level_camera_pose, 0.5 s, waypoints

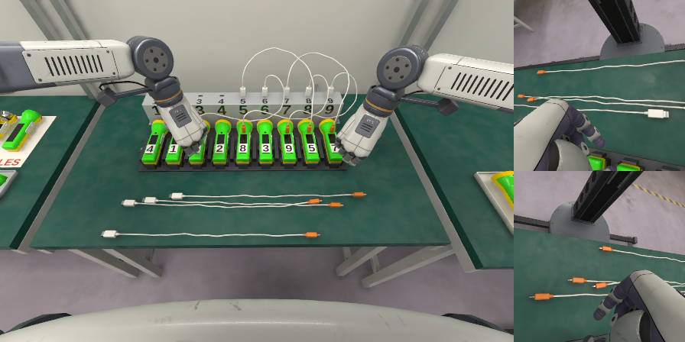R 248 455 370, 15 93 33, -54 36 -76, 10, tips 15 29 125, 15 65 125, 7 43 74, -10 40 66, -22 39 60. L -185 452 394, -19 93 31, -60 -36 72, 14, tips 15 -26 125, 15 -67 126, 6 -44 74, -10 -40 66, -21 -39 60. Base. Head 0 55. Camera 605, 0 82 57, 100 0 0
R562614342515593533446536424010t500500500i500500500m500500500r500500500l500500500 L454613349481593531440464572014t500500500i500500500m500500500r500500500l500500500 B500500500 E500500

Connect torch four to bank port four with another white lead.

R566623335541590515488521403010r500500499l501500500 L446622336456589510479479595014i500501500
